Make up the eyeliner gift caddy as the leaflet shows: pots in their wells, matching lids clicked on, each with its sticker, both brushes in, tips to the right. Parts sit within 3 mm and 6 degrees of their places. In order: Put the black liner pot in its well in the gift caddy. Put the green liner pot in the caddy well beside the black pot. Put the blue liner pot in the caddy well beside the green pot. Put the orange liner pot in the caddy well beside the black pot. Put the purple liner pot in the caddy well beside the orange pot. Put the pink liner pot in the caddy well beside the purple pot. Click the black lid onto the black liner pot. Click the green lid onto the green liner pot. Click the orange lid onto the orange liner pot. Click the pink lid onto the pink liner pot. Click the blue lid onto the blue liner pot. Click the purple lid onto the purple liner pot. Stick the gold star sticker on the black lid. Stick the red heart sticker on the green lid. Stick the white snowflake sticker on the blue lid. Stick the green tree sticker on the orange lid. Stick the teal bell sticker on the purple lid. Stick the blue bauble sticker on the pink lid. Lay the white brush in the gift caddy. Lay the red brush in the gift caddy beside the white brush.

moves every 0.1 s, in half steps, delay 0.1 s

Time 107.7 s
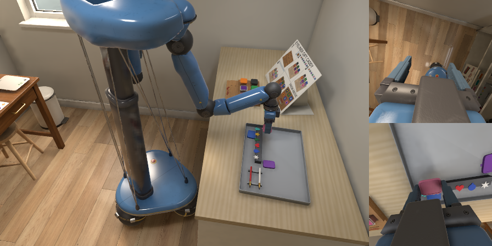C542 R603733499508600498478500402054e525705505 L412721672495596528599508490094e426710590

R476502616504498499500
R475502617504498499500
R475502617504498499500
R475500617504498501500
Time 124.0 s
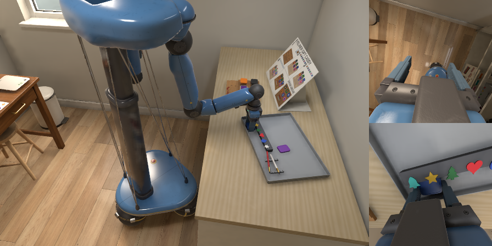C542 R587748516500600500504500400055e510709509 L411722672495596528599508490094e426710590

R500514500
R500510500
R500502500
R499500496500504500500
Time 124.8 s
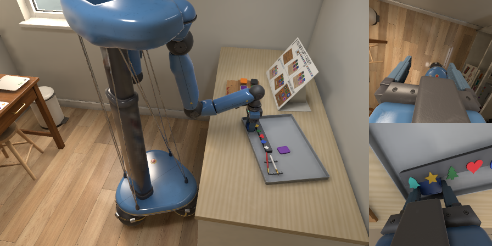C542 R587748514500600500499500400054e509709509 L412721672495596528599508490094e426710590

R499500473500520502500
R499500473500522502500
R497500473500522500500
R496500473500522500500
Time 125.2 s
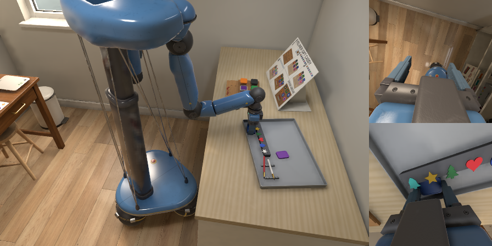C542 R587748508500600500487500401055e509709508 L412721672495596528599508490094e426710590

R497500473500522502500
R499500475498520502500
R500500480498518502500
R499500485500512502500
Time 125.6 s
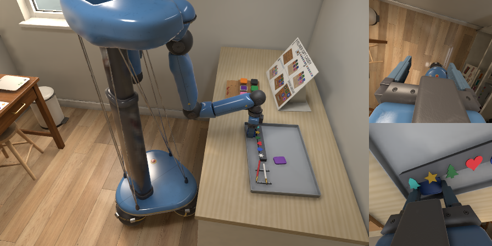C542 R586748504500600501475501403055e508709507 L412721672495596528599508490094e426710590

R498500489
hold
R498500498498502500500
hold
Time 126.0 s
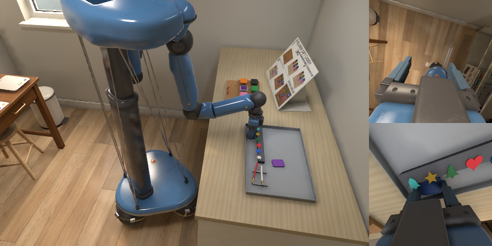C542 R586748501500600501469501405055e508709507 L412721672495596528599508490094e426710590

hold
R500500498500502502510
R500500498500502502508
hold
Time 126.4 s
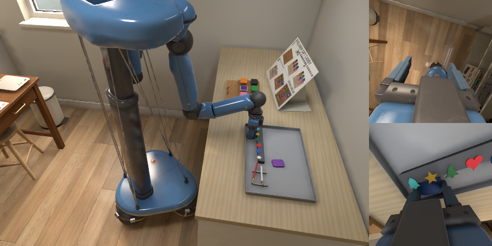C542 R586748501500600501468501405055e508709507 L412721672495596528599508490094e426710590

R500500500498500500500
hold
hold
hold
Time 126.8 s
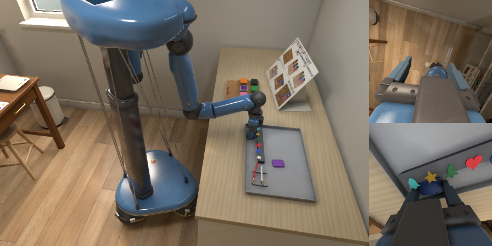C542 R586748500500600500468500405063e508709507 L412721672495596528599508490094e426710590

R498496500
R498490500
R498470500501500496500
R500448500500500490500
R500436500498500481500
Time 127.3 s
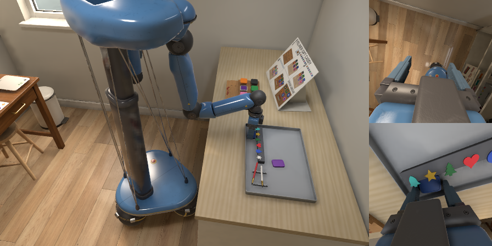C542 R585745501502600500468501405063e508709507 L412721672495596528599508490094e426710590

R498434502499500477500
R498458502499500485500
hold
R502500498500500500500
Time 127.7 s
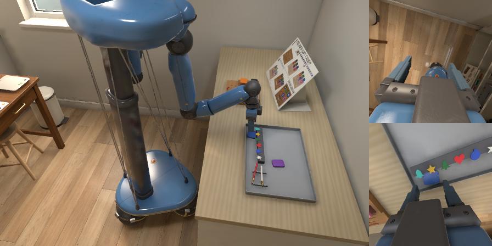C542 R585732501515599499468504405063e505709507 L412721672495596528599508490094e426710590

hold
R500500500
hold
B496499495
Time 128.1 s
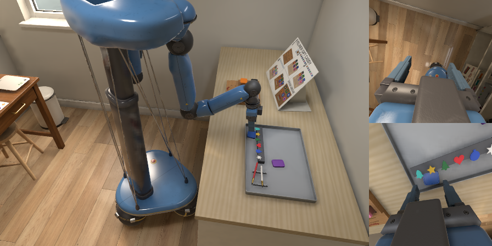C542 R585732501515599499468504405063e505709507 L412721672495596528599508490094e426710590

B486498482
B472496465
B460494451
B453493442
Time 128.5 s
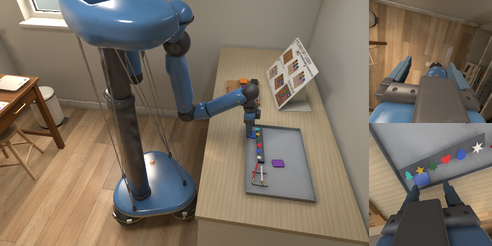C542 R580733490514599497463503407063e499709499 L416722670496596528598508485094e425710586

B451494439
B455495443
B465495454
B478497471
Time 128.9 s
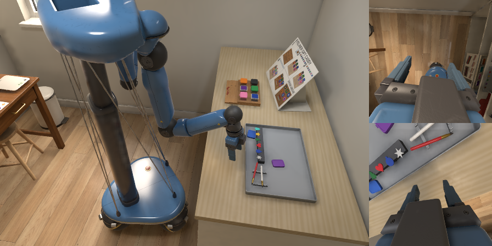C542 R553733449514599496447504415063e477709475 L424721656502596529594508468094e419710574

B492499487
B503497490
B509491480
B513485467
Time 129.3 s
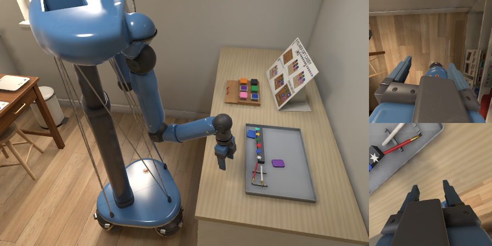C542 R544732440515599495443504418063e470709469 L427721653504596529592508462094e419710571

B517481455
R502504492 B520476444
B523472436
B526470431
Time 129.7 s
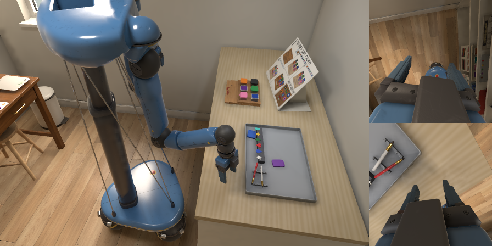C542 R543732419513599493432504427063e473709458 L457721646507596528586508450094e436710566

B527470427
B527469426
B526470429
B524472434
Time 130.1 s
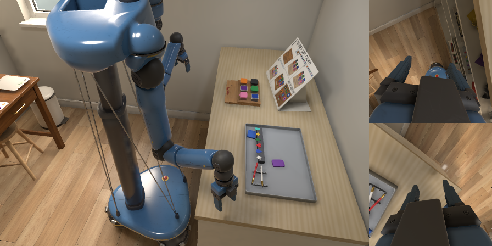C542 R536733386511599490417504444063e475709439 L501722627513596525573508432094e462710553

B521475441
B518479451
B514485463
B509491475
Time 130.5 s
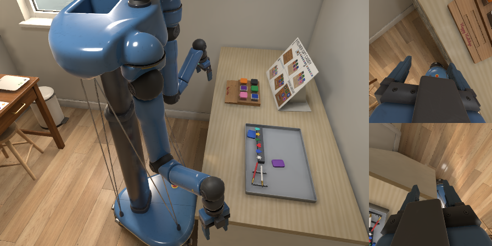C542 R523733359509599489409504460063e474709424 L533721603517596523560508420094e482710538

B504496488
hold
hold
hold
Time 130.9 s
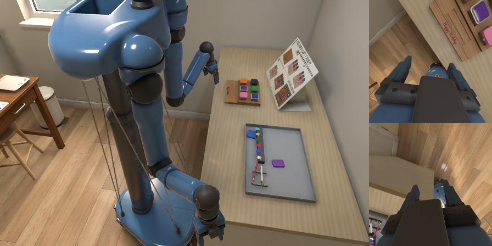C542 R519733354509599488407504464063e473709420 L540721597518596522556508418094e486710534

hold
hold
R528500512500492500466 L522500474500508500471
R555498530500482500500 L544500448498518498500
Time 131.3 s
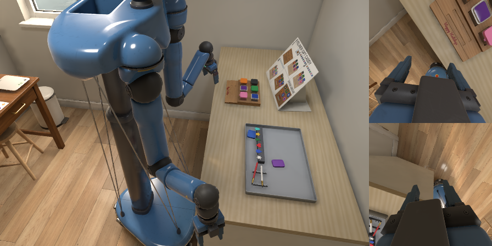C542 R519733354509599488407504464063e473709420 L540721597518596522556508418094e486710534

R581498543500472500500 L561500423498526498500
R598500551502468500500 L569500402496532497500
R605502555504466503500 L568500390496534497500
R607500555504464503500 L563500386496534497500
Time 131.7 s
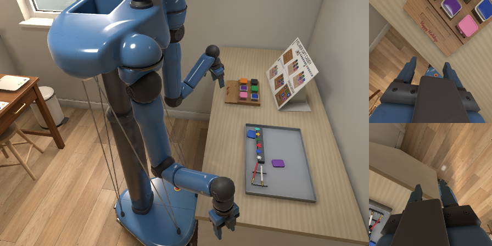C542 R536732363510599490415503447040e478709418 L552721581523596517540507409065e484710533

R607498555504464503500 L557500383494534499500
R607498555503464505500 L553500382494534499500
R607498557505464507500 L549500382494534499500
R607500557506466509500 L547500381494534499500
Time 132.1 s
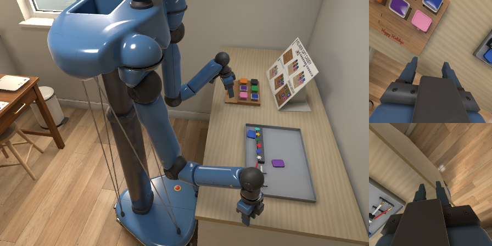C542 R559733374508599494432501426029e491706414 L564721555527596509516504401065e484710534

R607500555506466511500 L546500379494534499500
R607498553504464511500 L544500376496534499500
R607498553503464505500 L544500378498534500500
R605498555502466500500 L545504383497532504500
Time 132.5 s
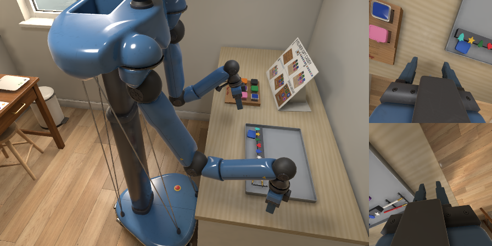C542 R583733386500600499454499411029e511697413 L574722529528596499491502400065e491710534

R601500554500466500500 L543524391500528512500
R594504548500468498500 L540546406502522521500
R578512539500480498500 L527562438505512526500
R557518528500490498500 L512566470505504526500
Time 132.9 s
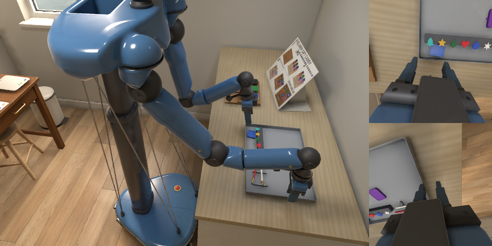C542 R605733398499600500478500402029e528685415 L583727505519598495470501405065e505708529

R531520517 L504550489504500519500
R513518507 L501530496503500513500
R504510501 L498514500
L498504500500500502500
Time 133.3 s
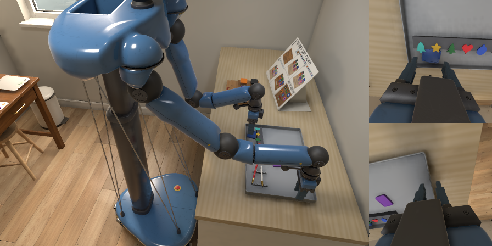C542 R614738402499600500482500402029e535678416 L585738501504600499469500405065e511706526

R500500498 L500500500
hold
hold
hold
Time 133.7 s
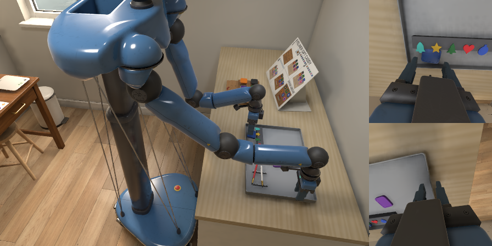C542 R614738402500600500482500402029e535678416 L585739501503600499469500405065e512706526

hold
hold
R498500500
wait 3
R505512497 L500510500501500504500
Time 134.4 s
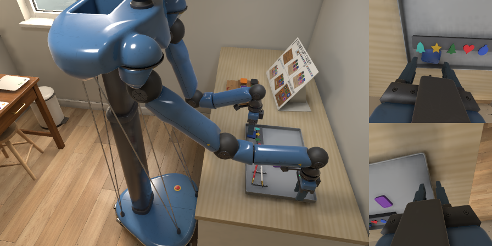C542 R614738402500600500482500402029e535678416 L585739501503600499469500405065e512706526

R509528496 L502522498503500507500
R507534497 L502526498
R502532498 L500526500
R500522500 L498524500
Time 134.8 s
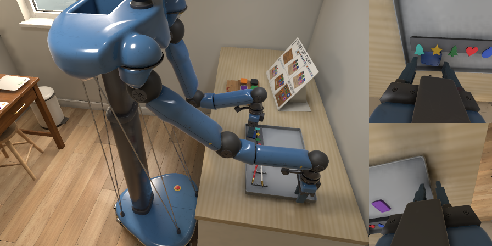C542 R615743401500600500482500402029e537676415 L585743501500600500469500405065e513706525

R500510500 L500520500
L500514500
R500500500 L500508502
hold
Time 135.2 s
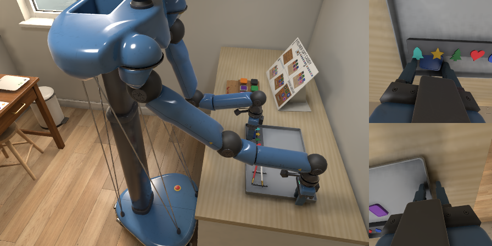C542 R615747401500600500482500402029e538675415 L585747501500600500469500405065e512706526

L500500500
R498500500500498500472 L498500500500500500479
hold
hold
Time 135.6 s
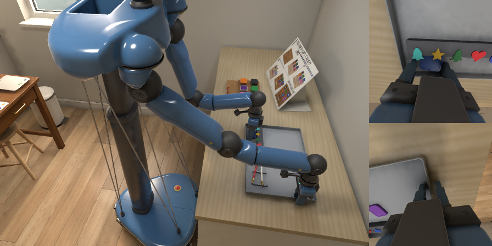C542 R615747401500600500483500401029e537675415 L585748501500600500469500405065e511706526

L500498500
hold
hold
R500498498
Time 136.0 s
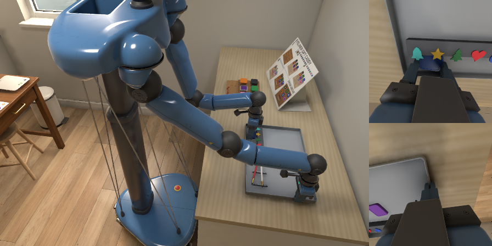C542 R615747401500600500483500401003e537675415 L585748501500600500469500405054e511706526

hold
R500498498500500500500
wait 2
L499500504500498500500
L499500506500494500500
L496500507500492500500
L496498509500490500500
L496498511500488500500
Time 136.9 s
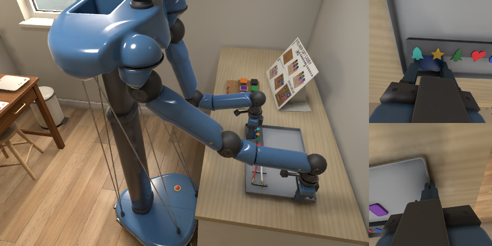C542 R615747401500600500483500401003e537675415 L585748501500600500470500405054e511706526

L497500514500488500500
L497500514502488500500
L495498513502486500500
hold
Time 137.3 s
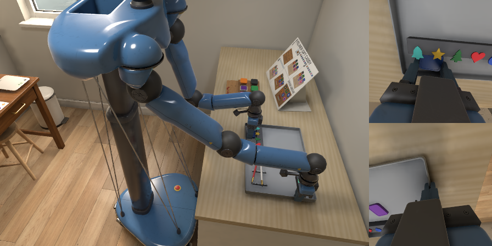C542 R615747402500600501483501401003e537675416 L585748502500600499474499403054e510706526

hold
hold
L497500514502490500500
L497500514502488500500
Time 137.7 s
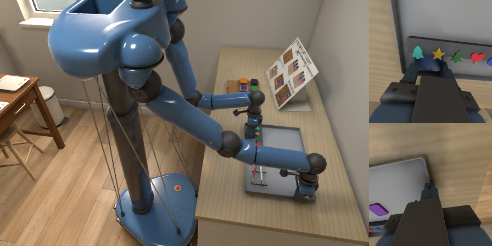C542 R615747402500600501483501401003e537675416 L584748502500600499476499403054e510706527

L495500515504486503500
L495500515504486503500
L496500518504486501500
L496500518504484501500
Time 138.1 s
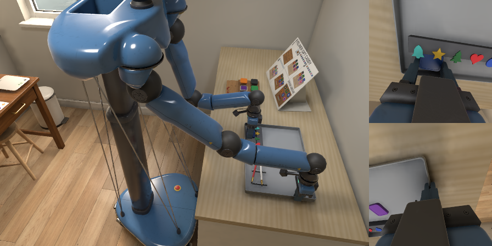C542 R615747403500600501483501401003e537675416 L584748502501600498480498402055e510707527

L496500518505484503500
L496500520505484503500
hold
hold
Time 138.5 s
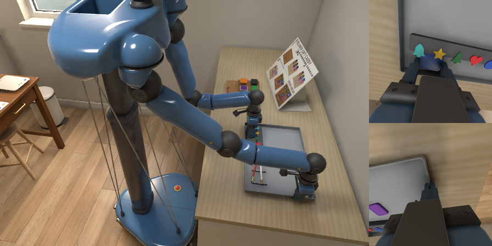C542 R615747403500600502483501401003e537675416 L584748502501600497485498401056e510707527

hold
L496502518506500501500
L496502518506508501500
L496500518506514501500
L497500516506516501500
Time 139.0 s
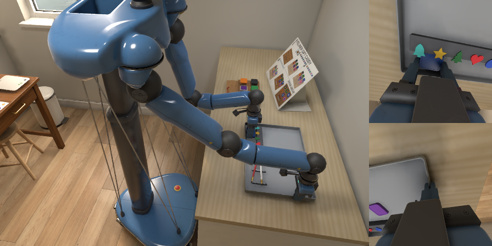C542 R615747403500600501483501401003e537675416 L584748503501600497481498402055e509707527

L499502516506516501500
L499502516505516503500
L499500516506514501500
L498500518506512501500
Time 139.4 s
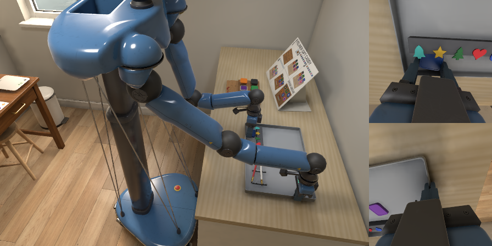C542 R615747403500600501483501402003e537675416 L585748504500600497468498405055e510707527

L496500518506512501500
L496502518507512504500
hold
hold
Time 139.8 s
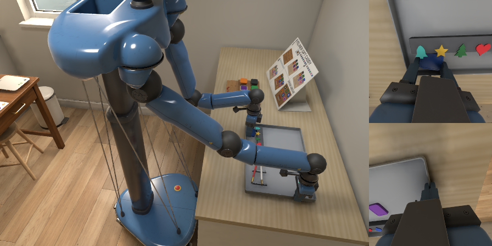C542 R615747402500600501482501402003e537675416 L585748505501600499461499408055e510707528

hold
L497502505
L498502502502500502500
L498502498502496500500
L501502496502496500510
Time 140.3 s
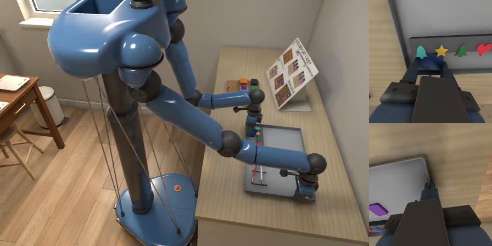C542 R615747402499600501482501402003e537675416 L585748505500600499461499408054e510706527

L501502496502498502506
hold
hold
hold
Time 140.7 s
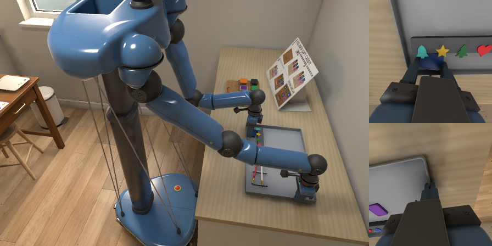C542 R615747401499600500482500402003e538674415 L585747504500600500463499407054e511706527

hold
hold
hold
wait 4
L505498497500502498500
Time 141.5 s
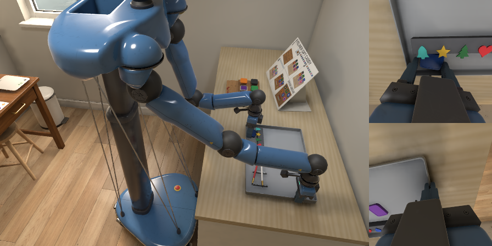C542 R615747401499600500482500402003e538674415 L585748504499600500463500407060e511706527

L507498495500504498484
L505500497
L502500498
hold
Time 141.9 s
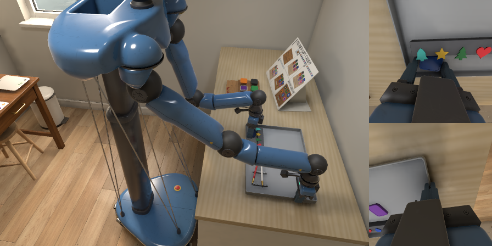C542 R615747401499600500482500402003e538674415 L586748503500600500461500408057e512706527

hold
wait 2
L498498500500490500500
L496498499500480500500
L494500499500478500500
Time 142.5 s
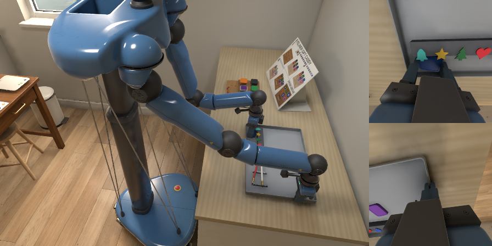C542 R615747401499600500482500402003e538674415 L586748503500600500464500407054e512706526

L494500499500478500500
L494498499500482500500
L496498499500488500500
L498500500500494500500
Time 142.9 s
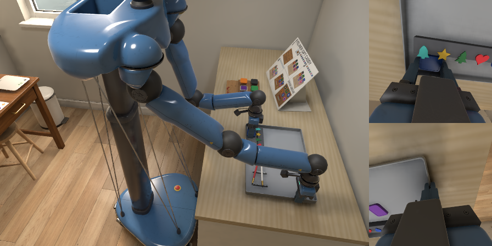C542 R615747401499600500482500402003e538674415 L585748503500600500479500402054e511706527

hold
hold
L496498499501496504500
L492494498501494506500
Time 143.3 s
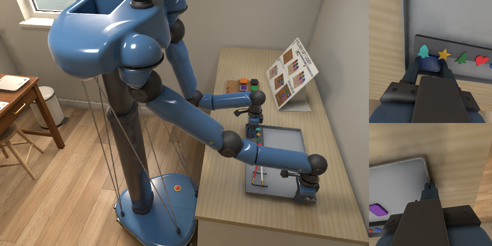C542 R615747401499600500482500402003e538674415 L585748503500600500482500402054e511706527

L493490496501494504500
L495488495500494502500
L497486495
L496484497499498496500
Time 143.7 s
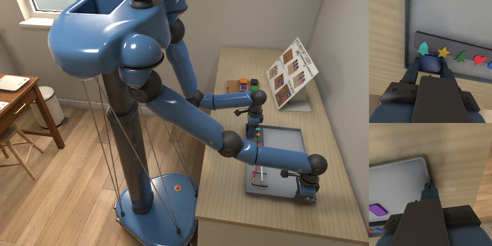C542 R615747401499600500483500402003e538674415 L584746502497600501486500401054e512706526

L498484500500500492500
L498484502500502492500
L497484505499500494500
L496484507499498494500
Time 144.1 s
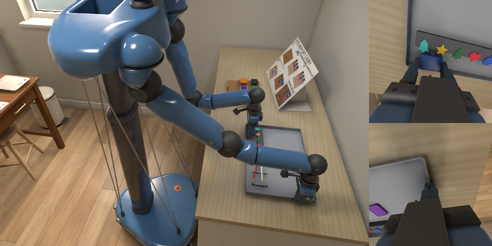C542 R615747401499600500483500402003e538674415 L584743502501600500486500401054e510706526

L497490505
hold
L500500502
hold
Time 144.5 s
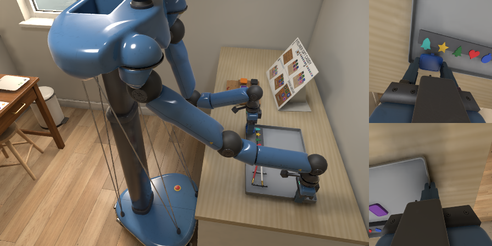C542 R615747401499600500483500402003e538674415 L583741503504600500487500401054e509707527

hold
hold
R500498500500500498525 L498490500
R500498498 L500480502498496500500
L506472520495476495500
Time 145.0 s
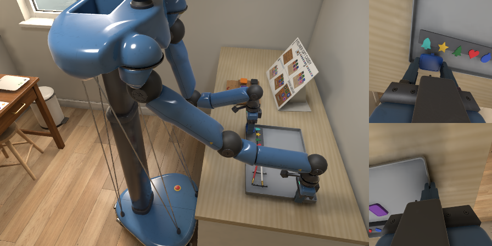C542 R615747401500600500483500402003e538674415 L583739503504600500488500401054e509707527

L511468537494452491500
L512476550493434492500
L515488556495426497500
L516494559494424499500
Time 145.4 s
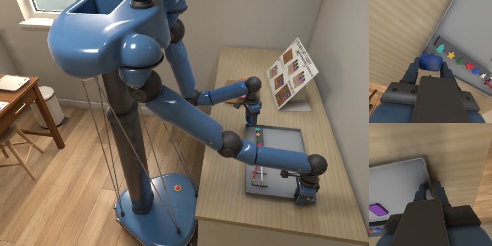C542 R615747401500600500483500402028e538675415 L586734511510599498527495404054e508707529

L519498557496424501500
R500490500 L519500557496424501500
R498478500 L517500557496424501500
R498466500 L515498556494424501500
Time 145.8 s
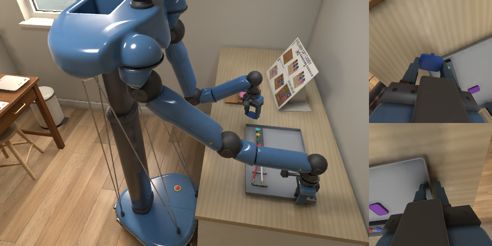C542 R615745401500600500483500402028e537675415 L590734524510600499575492435054e511707532

R494460499 L514498558494424501500
R468466495500506500500 L516498559495424503500
R435478488500514502500 L517498557495424503500
R409480475500520502500 L517498557496426501500
